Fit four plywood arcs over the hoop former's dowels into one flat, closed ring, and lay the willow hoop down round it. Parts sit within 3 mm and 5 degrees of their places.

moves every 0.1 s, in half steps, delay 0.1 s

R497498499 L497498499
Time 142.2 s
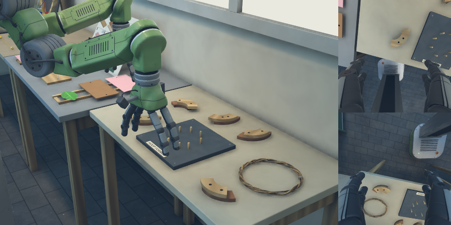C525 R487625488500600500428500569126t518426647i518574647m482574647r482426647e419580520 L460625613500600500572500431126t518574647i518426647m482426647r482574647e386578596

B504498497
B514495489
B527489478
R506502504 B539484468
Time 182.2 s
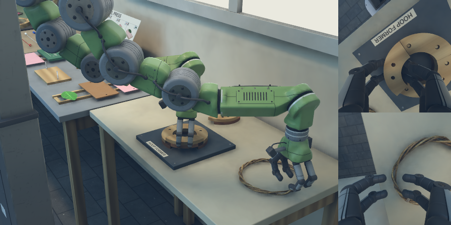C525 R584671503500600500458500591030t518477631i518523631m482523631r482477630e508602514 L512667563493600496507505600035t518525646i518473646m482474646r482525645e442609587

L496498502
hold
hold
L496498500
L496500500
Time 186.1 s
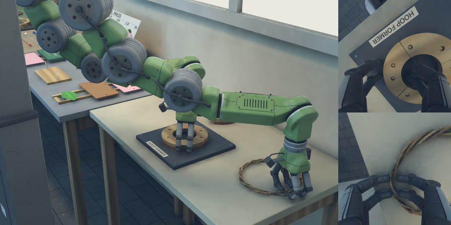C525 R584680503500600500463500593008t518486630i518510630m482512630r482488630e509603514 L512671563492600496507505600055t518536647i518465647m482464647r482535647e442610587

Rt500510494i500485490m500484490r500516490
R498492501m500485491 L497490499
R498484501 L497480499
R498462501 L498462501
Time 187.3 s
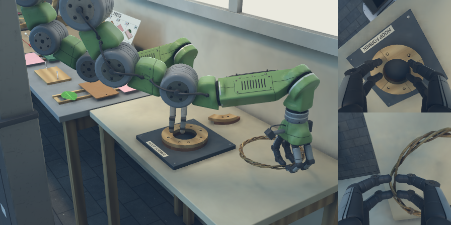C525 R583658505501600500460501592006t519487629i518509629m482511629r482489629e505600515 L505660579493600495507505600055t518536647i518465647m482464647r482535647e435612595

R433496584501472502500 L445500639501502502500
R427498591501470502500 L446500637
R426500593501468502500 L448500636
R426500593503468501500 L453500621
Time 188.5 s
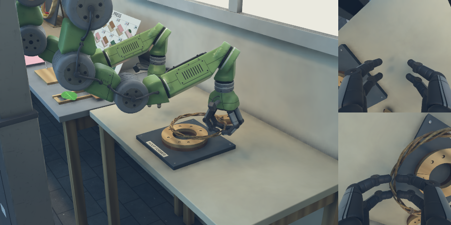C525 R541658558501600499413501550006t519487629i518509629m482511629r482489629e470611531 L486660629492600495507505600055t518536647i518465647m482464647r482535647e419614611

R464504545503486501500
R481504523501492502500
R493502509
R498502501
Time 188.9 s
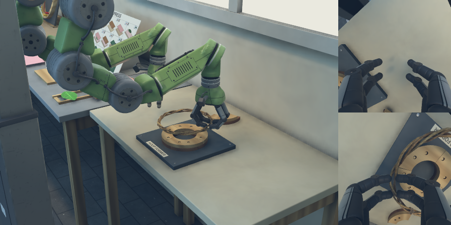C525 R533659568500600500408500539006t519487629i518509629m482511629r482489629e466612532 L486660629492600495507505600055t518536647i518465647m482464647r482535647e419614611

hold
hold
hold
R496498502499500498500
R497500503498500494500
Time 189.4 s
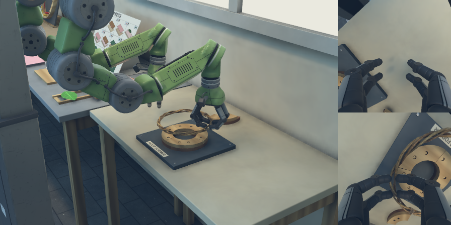C525 R533659568500600500408500539006t519487629i518509629m482511629r482489629e466612532 L486660629492600495507505600055t518536647i518465647m482464647r482535647e419614611

R496504506495500489500
R496510506494500485500
R495518504494500485500
R496524502495500489500
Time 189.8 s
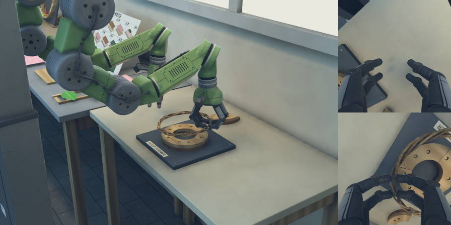C525 R533661569508600497408509539006t519487629i518509629m482511629r482489629e463615531 L486660629492600495507505600055t518536647i518465647m482464647r482535647e419614611

R497526499497500493500
R499526498
R499524498
R500520500
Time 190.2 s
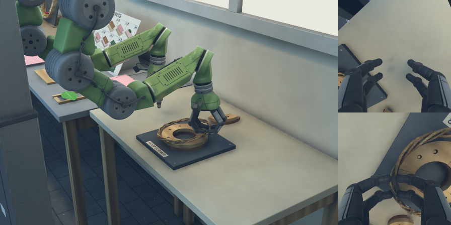C525 R533666569512599495409513539006t519487629i518509629m482511629r482489629e461617531 L486660629492600495507505600055t518536647i518465647m482464647r482535647e419614611

R499514498
R499506498
hold
R498500501
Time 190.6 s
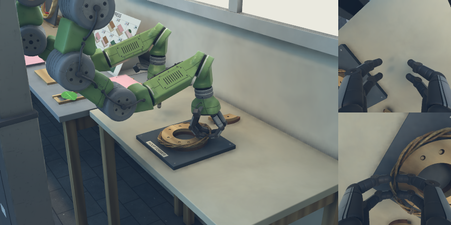C525 R533669569512599495409513539006t519487629i518509629m482511629r482489629e461618531 L486660629492600495507505600055t518536647i518465647m482464647r482535647e419614611

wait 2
Rt500507496i500489494m500488494r500512494
R497500499t500503499i500496498m500496498r500504498
Rt500499500i500501500m500500499r500500501
R497498499t500499500m500501500r500499500
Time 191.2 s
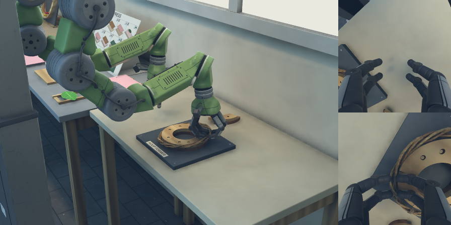C525 R533669569512599495409513539009t519486630i518511630m482512630r482488630e461618531 L486660629492600495507505600055t518536647i518465647m482464647r482535647e419614611

Rt500498499i500501499m500501499r500499499
R497498499t500498499i500502499m500502499r500498499
R499496498t500494500i500507500m500506500r500494500
Rt500494501i500509501m500507501r500492501 L497498499
R498494501t500496501
R498494501r500497501
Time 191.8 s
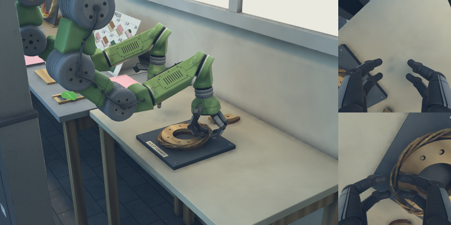C525 R533669569512599495409513539020t519480629i518516629m482517629r482482630e461618531 L486660629492600495507505600055t518536647i518465647m482464647r482535647e419614611

R498486501t500500501m500502501
R497478499
R494466500
R486462503501500502500
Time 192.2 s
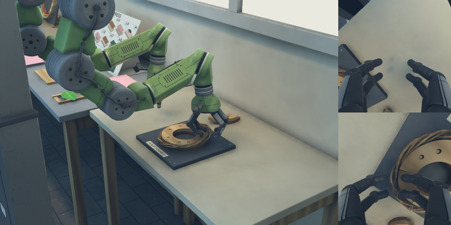C525 R533665569512599495409513539025t519479631i518520630m482521631r482479631e461617531 L486660629492600495507505600055t518536647i518465647m482464647r482535647e419614611

R465470514503500507500
R438486523505500511500
R421496528506500515500
R417498530506500515500
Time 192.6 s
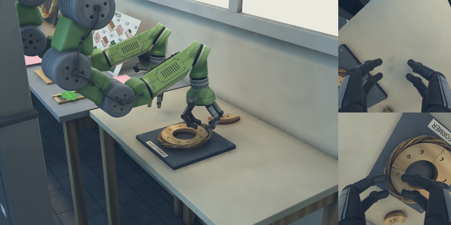C525 R526661572508600497408509539025t519479631i518520630m482521631r482479631e459614530 L486660629492600495507505600055t518536647i518465647m482464647r482535647e419614611

R436500524505500511500
R462500513503500507500
hold
R496500502
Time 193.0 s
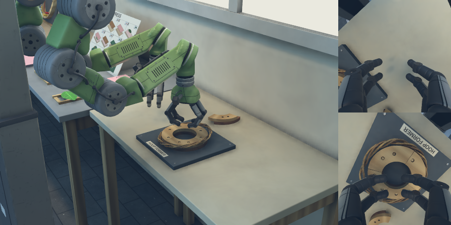C525 R513661577501600500408501539025t519479631i518520630m482521631r482479631e455613528 L486660629492600495507505600055t518536647i518465647m482464647r482535647e419614611

hold
hold
R497498499t500499500i500501501r500499500
Rt500489506i500511507m500510507r500490507
Rt500463511i500537513m500537513r500463513
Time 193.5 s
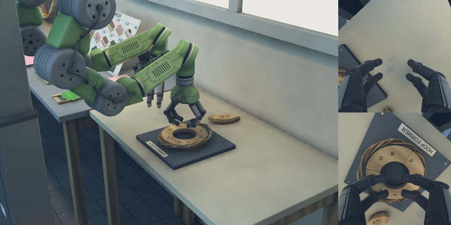C525 R513661577500600500408500539025t519479631i518520630m482521631r482479631e455613528 L486660629492600495507505600055t518536647i518465647m482464647r482535647e419614611

Rt500442505i500564505m500564505r500436505
Rt500435490i500567492m500567491r500433491
Ri500544486m500544486r500456486
Rt500479489i500522488m500522488r500478488
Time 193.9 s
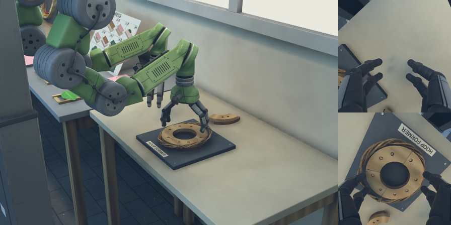C525 R513661577500600500408500539126t519420639i518580641m482580641r482420641e455613528 L486660629492600495507505600055t518536647i518465647m482464647r482535647e419614611

Rt500494495
hold
Rt500502501i500496502m500496502r500504502
Rt500508507i500489507m500489507r500511507
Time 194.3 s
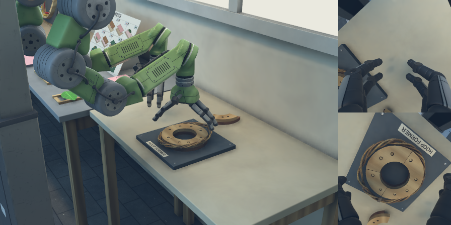C525 R513661577500600500408500539126t519400627i518602629m482602629r482398629e455613528 L486660629492600495507505600055t518536647i518465647m482464647r482535647e419614611

Rt500513510i500487508m500487508r500513508
Rt500512510i500487508m500488508r500513508
Rt500504504i500496503m500497503r500504503
Rt500507504i500487506m500487506r500513506
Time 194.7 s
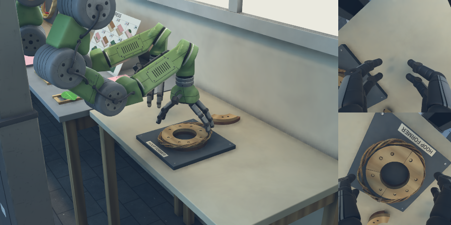C525 R513661577500600500408500539126t519413638i518588638m482588638r482413638e455613528 L486660629492600495507505600055t518536647i518465647m482464647r482535647e419614611

Rt500501501i500499501m500497502r500501501
Rt500503501i500496502m500493503r500504502
Rt500516506i500476508m500474508r500524508
Rt500501501i500501500m500501500r500499500
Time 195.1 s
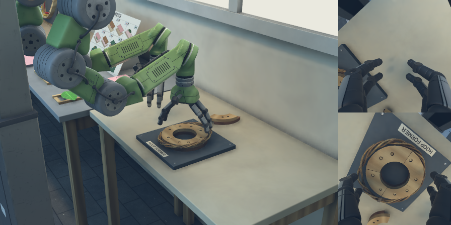C525 R513661577500600500408500539126t519416640i518582641m482581642r482418641e455613528 L486660629492600495507505600055t518536647i518465647m482464647r482535647e419614611

Rt500508504i500489505m500491504r500511505
Rt500494498i500511496m500513495r500489496
Rt500496498i500507497m500509496r500492497
Rr500491496
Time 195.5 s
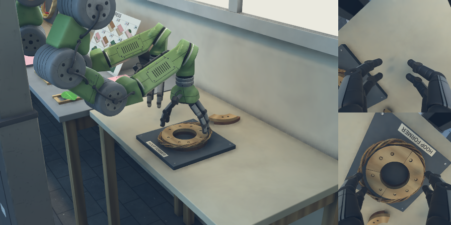C525 R513661577500600500408500539126t519421643i518576644m482576644r482424644e455613528 L486660629492600495507505600055t518536647i518465647m482464647r482535647e419614611

hold
hold
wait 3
R497502499
R497504499
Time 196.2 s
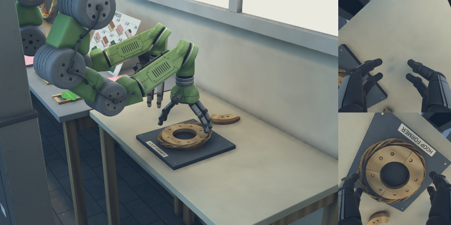C525 R513661577500600500408500539126t519417641i518582641m482583641r482417641e455613528 L486660629492600495507505600055t518536647i518465647m482464647r482535647e419614611

R497512499
R497520499e499520498 Le497494499
R497528499e497522499
R497532499e497516497
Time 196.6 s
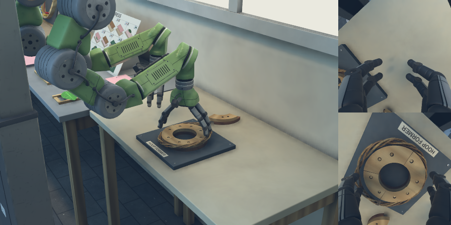C525 R513664577500600500408500539126t519417641i518582641m482583641r482417641e454614527 L486660629492600495507505600055t518536647i518465647m482464647r482535647e419613611

R497536499t500500501
R497536499
R499534498
R497538497t499502501m500498501
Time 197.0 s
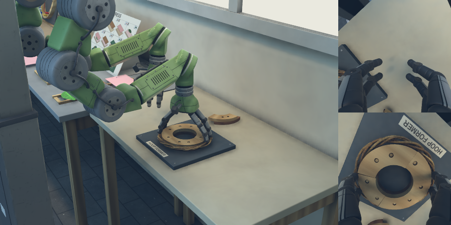C525 R513670577501600500408500539126t519415641i518585640m482585640r482416640e454617527 L486660629492600495507505600055t518536647i518465647m482464647r482535647e419613611

R497532497i500497502
R495526498t499503502i500495503m500495503r500503502
Rt499507503i500491504m500491504r500508504
Rt500514506i500481508m500481508r500519508
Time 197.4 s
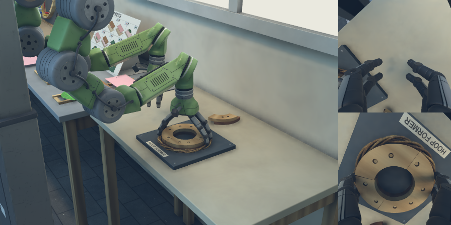C525 R513671577501600501408501539126t519416641i518585639m482585640r482417641e454618527 L486660629492600495507505600055t518536647i518465647m482464647r482535647e419613611

R497526497t500521508i500469510m500470510r500531510
Rt500529509i500457511m500457511r500543510
R495526498t499523508i500466511m500466511r500534510
R495522498t500507503i500490505m500490505r500509504
R495512498t500499499i500502499m500502499r500498499
R495490498t500498499i500503499m500503499r500497499
R495460498t500497498i500503498m500503498r500497498
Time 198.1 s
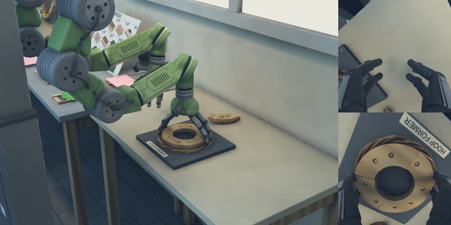C525 R513671577500600500408500539126t519415640i518586639m482586639r482415640e454618527 L486660629492600495507505600055t518536647i518465647m482464647r482535647e419613611

R495430498t500497498i500503497m500503497r500498498
R487412495t499494495i500506495m500506495r500493495
R465412482t499489491i500513492m500512492r500487492
R440416471t499489491m500512493r500487492
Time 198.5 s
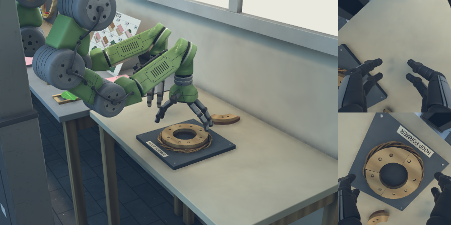C525 R511657576501600500408500539126t519410636i518591635m482591635r482410636e454613527 L486660629492600495507505600055t518536647i518465647m482464647r482535647e419613611

R419432462
R413450458
R432474467
R459490480
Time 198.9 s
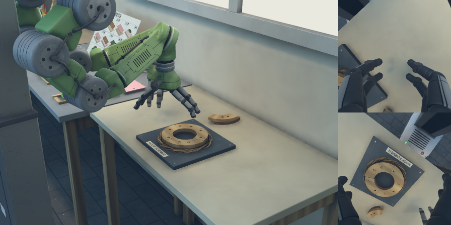C525 R496645568501600501408501539126t518400628i518601630m482601630r482399630e444605518 L486660629492600495507505600055t518536647i518465647m482464647r482535647e419613611

R481498491
hold
hold
hold
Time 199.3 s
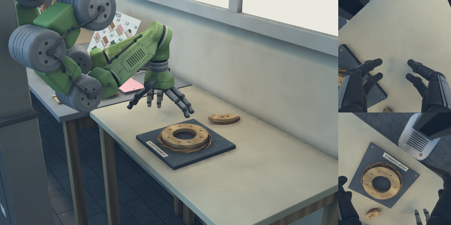C525 R492644566500600500408500539126t518400628i518601630m482601630r482399630e440603514 L486660629492600495507505600055t518536647i518465647m482464647r482535647e419613611

hold
hold
R496500500
R496502500
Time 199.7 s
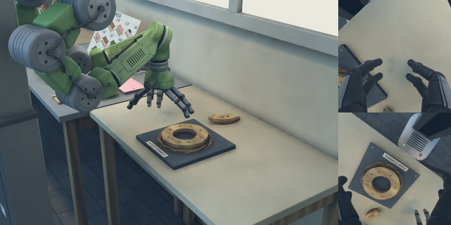C525 R492644566500600500408500539126t518400628i518601630m482601630r482399630e440603514 L486660629492600495507505600055t518536647i518465647m482464647r482535647e419613611

hold
hold
hold
hold
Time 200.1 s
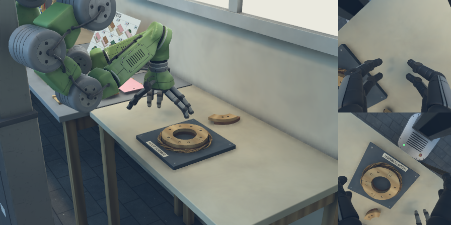C525 R492644566500600500408500539126t518400628i518601630m482601630r482399630e440603514 L486660629492600495507505600055t518536647i518465647m482464647r482535647e419613611

hold
hold
hold
hold
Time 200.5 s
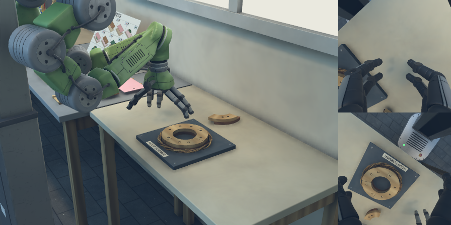C525 R492644566500600500408500539126t518400628i518601630m482601630r482399630e440603514 L486660629492600495507505600055t518536647i518465647m482464647r482535647e419613611

hold
hold
hold
hold
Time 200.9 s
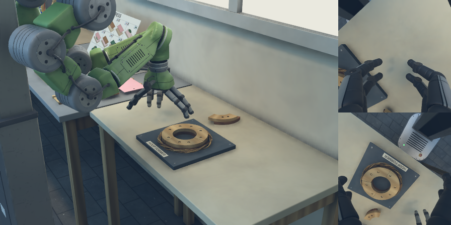C525 R492644566500600500408500539126t518400628i518601630m482601630r482399630e440603514 L486660629492600495507505600055t518536647i518465647m482464647r482535647e419613611

done
